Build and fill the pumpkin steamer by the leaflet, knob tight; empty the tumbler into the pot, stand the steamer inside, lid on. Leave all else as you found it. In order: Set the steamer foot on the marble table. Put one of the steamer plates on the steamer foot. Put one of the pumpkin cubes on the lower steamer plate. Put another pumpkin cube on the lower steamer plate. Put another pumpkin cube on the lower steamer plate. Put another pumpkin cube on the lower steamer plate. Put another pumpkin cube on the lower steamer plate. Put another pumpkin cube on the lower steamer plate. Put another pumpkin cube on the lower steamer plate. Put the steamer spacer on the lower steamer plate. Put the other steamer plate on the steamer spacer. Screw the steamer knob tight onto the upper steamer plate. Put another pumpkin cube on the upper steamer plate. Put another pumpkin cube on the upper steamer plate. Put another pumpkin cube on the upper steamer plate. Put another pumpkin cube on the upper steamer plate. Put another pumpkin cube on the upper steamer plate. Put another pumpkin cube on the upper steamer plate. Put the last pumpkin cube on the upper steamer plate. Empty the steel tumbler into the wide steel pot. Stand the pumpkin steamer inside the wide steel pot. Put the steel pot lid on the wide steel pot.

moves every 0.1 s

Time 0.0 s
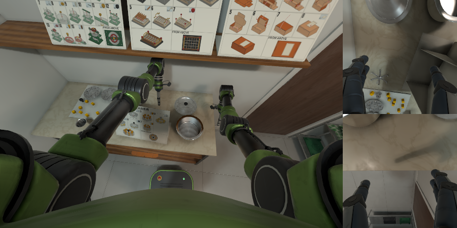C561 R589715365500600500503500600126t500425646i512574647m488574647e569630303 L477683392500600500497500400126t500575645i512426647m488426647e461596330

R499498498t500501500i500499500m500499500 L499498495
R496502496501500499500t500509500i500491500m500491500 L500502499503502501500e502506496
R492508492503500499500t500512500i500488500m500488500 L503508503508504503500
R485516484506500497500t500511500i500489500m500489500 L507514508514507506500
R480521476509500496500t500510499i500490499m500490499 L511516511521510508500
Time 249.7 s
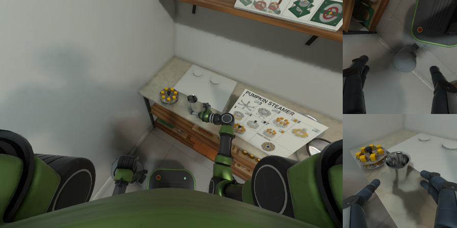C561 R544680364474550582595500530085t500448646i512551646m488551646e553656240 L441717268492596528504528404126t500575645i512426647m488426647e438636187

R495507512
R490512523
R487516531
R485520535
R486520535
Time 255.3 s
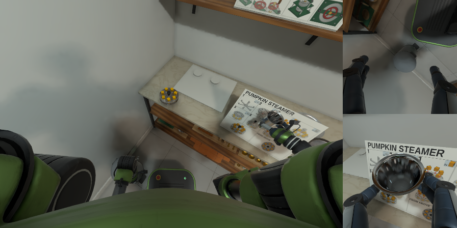C561 R628645319522550584597500475056t500462645i512536647m488535646e560656244 L441717268492596528504528404126t500575645i512426647m488426647e438636187

R553491452500520499500
R554492451500519499500
R554494452500518499500
R555496453499517500500
R556499455499516500500
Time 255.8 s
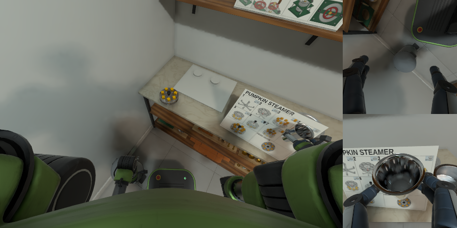C561 R650642299544550575587499450056t500462645i512536647m488535646e567655243 L441717268492596528504528404126t500575645i512426647m488426647e438636187

R558502457499515500500
R560505461500513499500
R562508465500511499500
R564512470500509500500
R565515475500507500500
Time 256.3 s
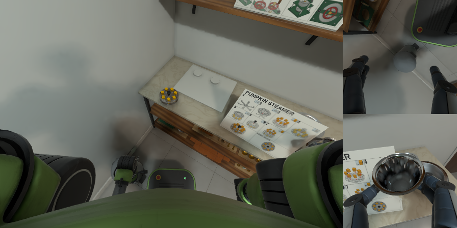C561 R678645281557550565575499434056t500462645i512536647m488535646e581652240 L441717268492596528504528404126t500575645i512426647m488426647e438636187

R566517480
R566519484500503500500
R567520487
R567521489
R568521491500500500500
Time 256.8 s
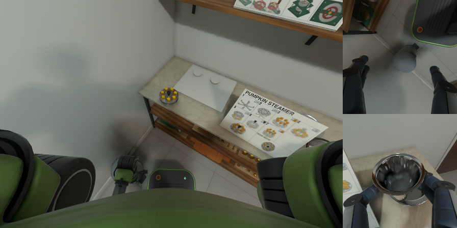C561 R702652275559550563573500431056t500462645i512536647m488535646e601643237 L441717268492596528504528404126t500575645i512426647m488426647e438636187

R567521492
R562520493500499500500
R555518494
R541512496
R528508498500500499500
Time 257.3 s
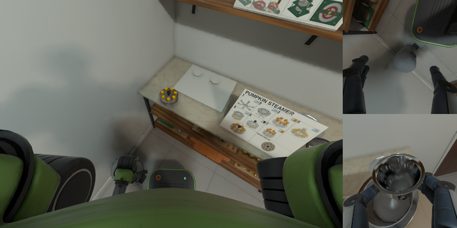C561 R730662271558550564574501432056t500462645i512536647m488535646e625622234 L441717268492596528504528404126t500575645i512426647m488426647e438636187

R514503499
R506500500500500500500
hold
hold
hold
